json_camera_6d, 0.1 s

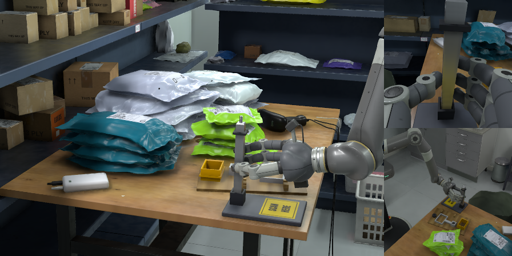R 123 89 1469, -92 8 39, 35 -29 89, 14, tips 0 -19 175, 30 18 178, 0 18 178, -30 18 177. Camera 639, 1 -95 -30
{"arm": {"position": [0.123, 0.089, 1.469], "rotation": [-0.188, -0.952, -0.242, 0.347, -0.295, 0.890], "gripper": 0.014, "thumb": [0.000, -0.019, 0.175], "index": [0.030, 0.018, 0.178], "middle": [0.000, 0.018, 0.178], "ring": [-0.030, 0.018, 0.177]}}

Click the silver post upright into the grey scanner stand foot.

{"arm": {"position": [0.123, 0.096, 1.471], "rotation": [-0.189, -0.952, -0.241, 0.346, -0.294, 0.891], "gripper": 0.000, "thumb": [0.000, 0.008, 0.162], "index": [0.030, 0.003, 0.171], "middle": [0.000, 0.004, 0.172], "ring": [-0.030, 0.004, 0.172]}}
